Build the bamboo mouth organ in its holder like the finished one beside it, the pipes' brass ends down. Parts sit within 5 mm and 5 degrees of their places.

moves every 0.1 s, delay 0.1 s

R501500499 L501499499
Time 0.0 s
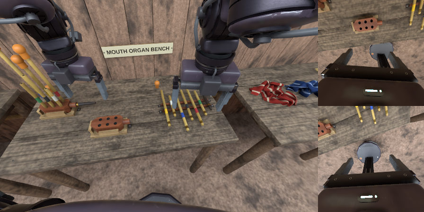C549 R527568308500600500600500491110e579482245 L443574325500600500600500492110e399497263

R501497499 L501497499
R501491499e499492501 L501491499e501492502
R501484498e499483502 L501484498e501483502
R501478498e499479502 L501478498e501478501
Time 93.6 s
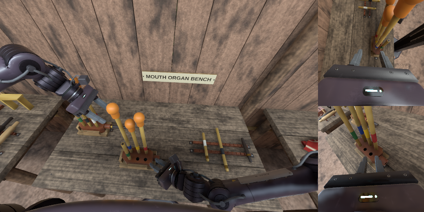C549 R497654296436558550569516570022e613585268 L448605328559581492487499401053e374550266

R549511502483501495500e523464482
R547510505484502494500
R545509508484504493500
R543508511484506492500
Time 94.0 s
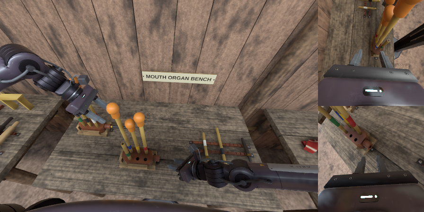C549 R519658297441573534572529563032e625569259 L448605328559580492488499401053e374550266

R542508512485507491500
R540507513485508491500
R538505513485509491500
R538505512486509490500e496490513
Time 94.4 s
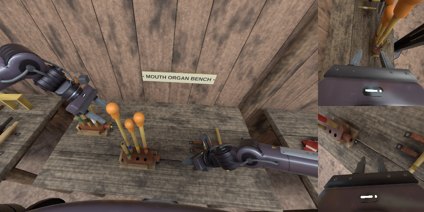C549 R537662302454586521582532548032e627563257 L448605328559581492488499401053e374550266

R538505510486509490500e495492514
R537504509486509490500e494494515
R537503507486508490500e493495516
R537503506486508490500e492495517
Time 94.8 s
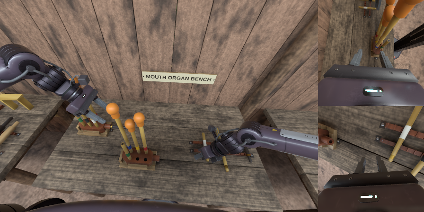C549 R554664307469595506591529529032e625560261 L448605328559581492488499401053e374550266

R536503505486508491500e491495518
R536503504486508491500
R537502503486509490500
R537502502486509490500
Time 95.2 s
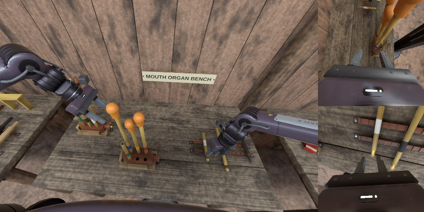C549 R570665309482598488597520512032e622557268 L448605328559581492488499401053e374550266

R535502502486508490500
R533502502487507490500
R528501502489506492500
R519500500493504495500
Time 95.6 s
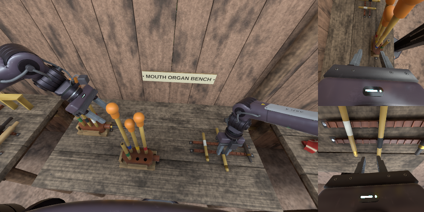C549 R585666310493595469600506496032e616558276 L448605328559581492488499401053e374550266

R511499499496502497500
hold
R501500499
hold
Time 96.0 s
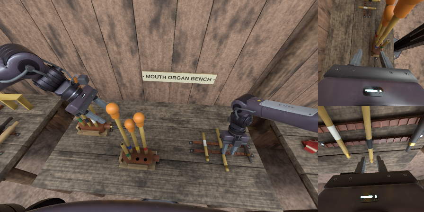C549 R591666311496593462600501491032e613559280 L448605328559581492488499401053e374550265

hold
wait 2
R499499499
hold
hold
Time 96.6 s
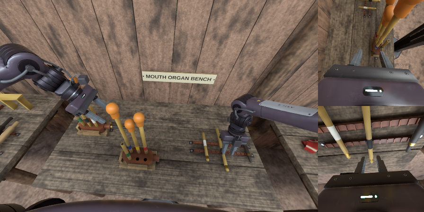C549 R591667311497593463600500492032e613559280 L448605328559581492488499401053e374550265

hold
R500508499500501500500
R500518499
R500524498e489511510
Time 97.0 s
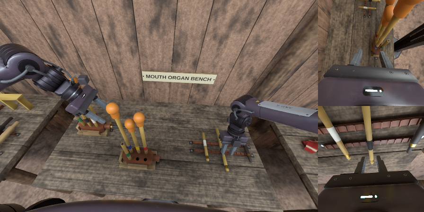C549 R591669311496593463600500491032e613560280 L448605328559581492488499401053e374550266

R500525499
R500521499501500499500
R500514499
R501506499
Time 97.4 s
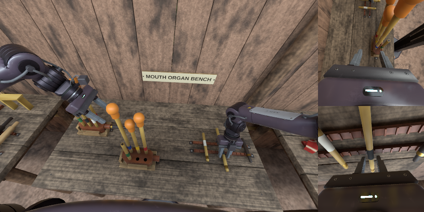C549 R590679311497593463600500491032e609565283 L448605328559581492488499401053e374550265

hold
hold
R500499499500500500467
hold
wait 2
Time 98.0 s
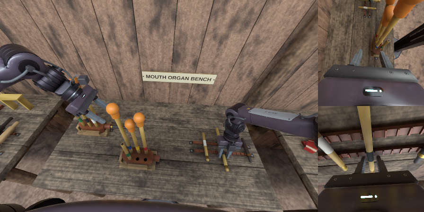C549 R591680311497593463600500491032e609566283 L448605328559581492488499401053e374550265

hold
hold
hold
hold
R500493499
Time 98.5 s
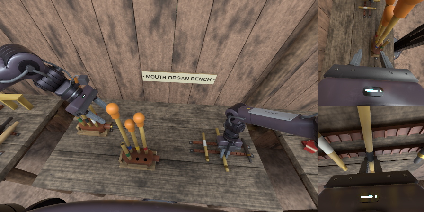C549 R591680311497593463600500491014e608566283 L448605328559581492488499401053e374550265

R499486499
R495480498502499501500
R488478496504498503500
R475483492508495505500
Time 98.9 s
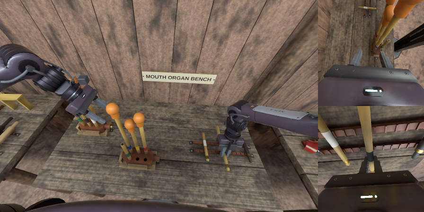C549 R589674310496594465600501492014e611563281 L448605328559581492487499401053e374550265

R464491490512492507500
R458495488513491508500e513497484
R456495488514491509500e510496487
R455495488515491509500e509501486
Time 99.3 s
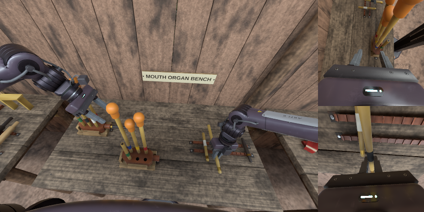C549 R573670307490598481599511505014e618559274 L448605328559581492488499401053e374550266

R456495488515491509500e507505487
R457495487514490508500e505505491
R457495487514490508500e503505494
R457495486514490508500e502507495
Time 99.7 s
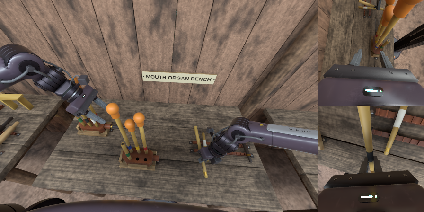C549 R553668302479598500595520523014e622561268 L448605328559581492487499401053e374550266

R458494485514490508500e501508496
R459493485514490508500e502509496
R460493485514490508500e499510498
R460494484514490508500e498512500
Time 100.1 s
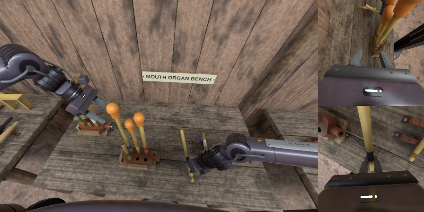C549 R535665296467593517588524542014e622564266 L448605328559580492488499401053e374550266

R460493483515489508500e496514501
R461491485515490507500
R461489488515492507500
R461487493515493508500
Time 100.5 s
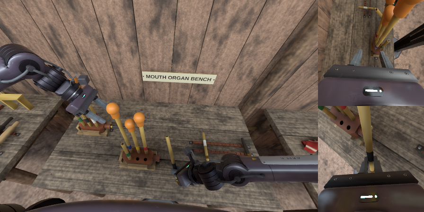C549 R517662290454584530578521559014e620570267 L448605328559581492488499401053e374550266

R461485498516494508500
R461482504517497508500e484530504
R462479509517499508500
R463477514517501508500
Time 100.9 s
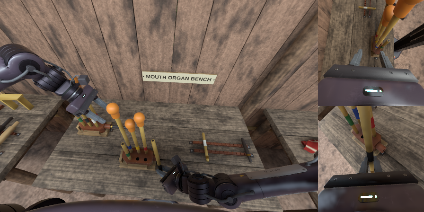C549 R500655290443569545571514569014e615581269 L448605328559581492488499401053e375550266

R463475518517502508500
R463473520518503508500e464528514
R463474520517503508500e461526514
R468484519514502506500e465521511
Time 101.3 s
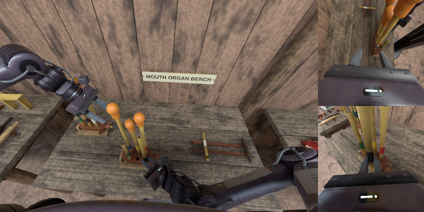C549 R483645298438549562572504569014e602594274 L448605328559581492488499401053e375550266

R474495518510502505500e472515507
R483504513505501503500
R491508509
R497506504
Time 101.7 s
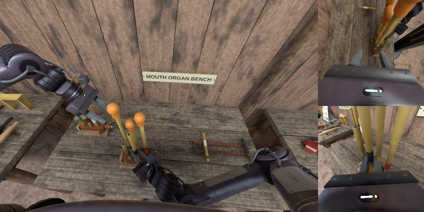C549 R473644306437537568574500568014e590601277 L449605328559580492488499401053e375550266

hold
hold
hold
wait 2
R502499498
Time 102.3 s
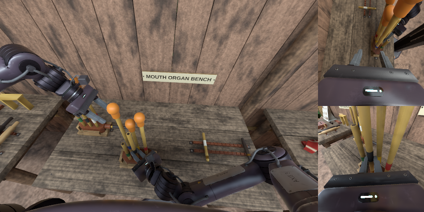C549 R473645306437538568573500568014e589602278 L449605328559580492488499401053e375550266

hold
hold
hold
R501502499
R501505499501500501500
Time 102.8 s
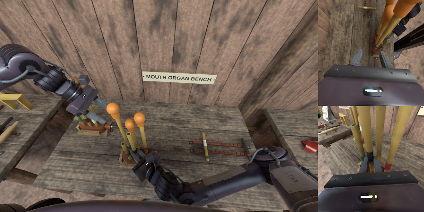C549 R473645306437538568573500568014e589602278 L449605328559580492488499401053e375550266

R501507498
R500508498
R501510499
R501512499
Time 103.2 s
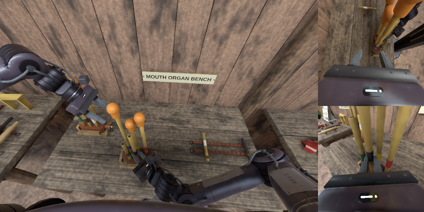C549 R473648306437537568573500568014e588603277 L449605328559580492488499401053e375550266

R501513499e496502501
R501513499
R500511499
R501509498
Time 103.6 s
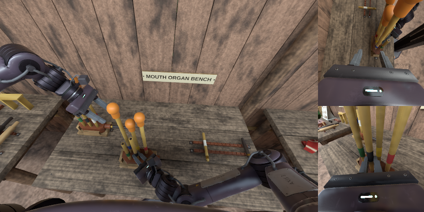C549 R473654306437536568573500568014e587604276 L449605328559580492488499401053e375550266

R501505499
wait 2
R501500499500500500510
R501500499500500500508
hold
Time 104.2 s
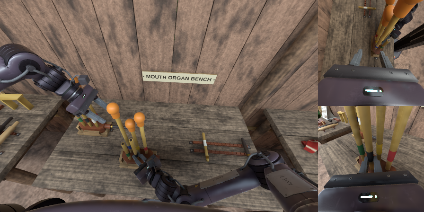C549 R473656306437536568573500568014e586605276 L449605328559580492488499401053e375550266

hold
R501499498
R504498495
R509498491
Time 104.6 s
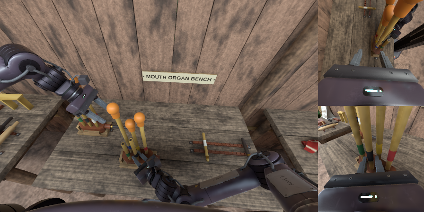C549 R473656306437537568573500568022e586605275 L449605328559580492488499401053e375550266

R515496484
R521495480499500500503
R527497486495502498500
R530501496491504497505
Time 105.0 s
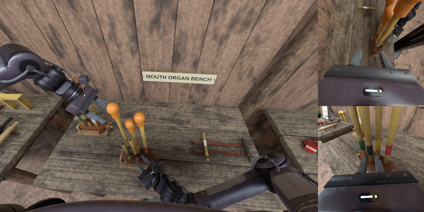C549 R479655300437537568573501568022e591605272 L449605328559580492488499401053e375550266

R532504505488506496500
R533506510485507495506
R534506512483507494500
R534506512483506494500
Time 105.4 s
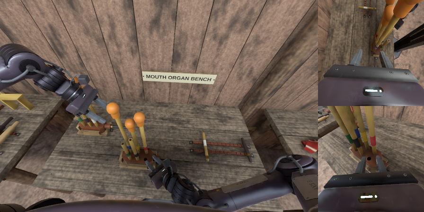C549 R492657301445553565579508561030e603597270 L448605328559580492488499401053e375550266

R534505511483507494500
R534505510483507494503e520474496
R534506510483507494500e514478498
R535507510483507494500e509483500
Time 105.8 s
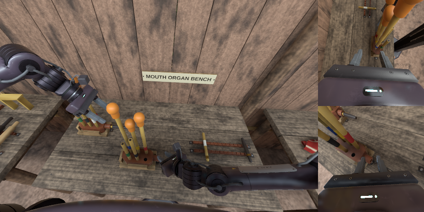C549 R507659307457572554586515549033e614585268 L448605328559580492488499401053e374550266

R535507510483507494500e504486505
R535506509482507494500
R535505509482507493500
R534506509482507493500
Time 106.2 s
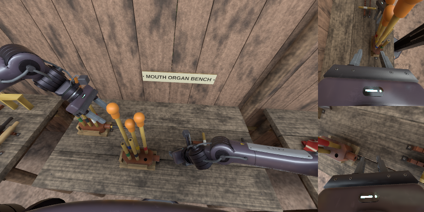C549 R522662312469587538592518535033e617579268 L448605328559580492488499401053e375550266

R533506509482507494500
R534505508483507494500
R534504508483507494500e492491515
R533503508483507494500
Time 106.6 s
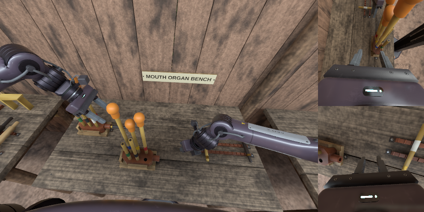C549 R537664316480597516597516520033e615576273 L448605328559580492488499401053e374550266

R533503509483507494500
R533503509483507494500
R533503509483506494500e483492521
R533502508483506494500e479484526
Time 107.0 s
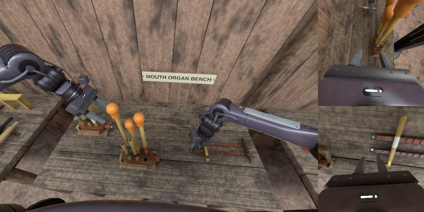C549 R552666320489599492599511506033e611573279 L448605328559581492488499401053e374550266

R532501508484507494500e475482528
R529501508486506494500e472487526
R522500506489505496500e474493521
R514500503493503497500e481497512
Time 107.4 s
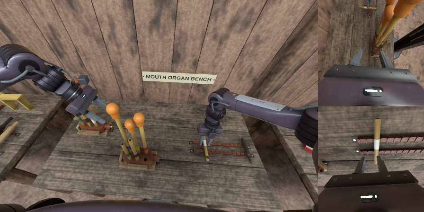C549 R565666324495595469600503494033e601566289 L448605328559581492488499401053e374550265

R508500501e489499507
hold
hold
hold
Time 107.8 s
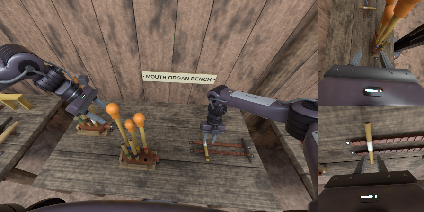C549 R569666325497593463600500491033e597565293 L448605328559580492488499401053e374550265

R500508498
R500517497e489504507
R500524497e485503508
R500526499e483507508
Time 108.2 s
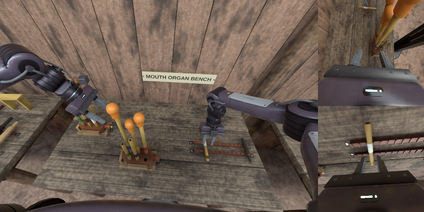C549 R569670325497593463600500491033e595566294 L448605328559581492488499401053e374550265

R500521498
R501513498
R501506499
hold
